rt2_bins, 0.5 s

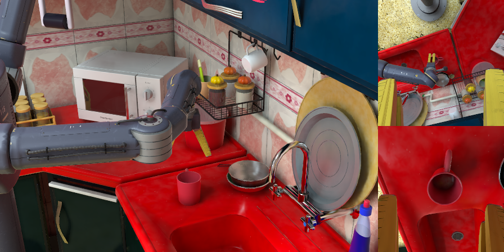R 604 86 172, 0 -1 -100, 100 -2 0, 110. L 417 160 753, 0 0 -100, -5 100 0, 110. Camera 444 -1375 967, 11 90 -42, 99 -13 -2

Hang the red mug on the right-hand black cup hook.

0 131 130 109 129 128 124 0 128 128 128 128 128 128 0
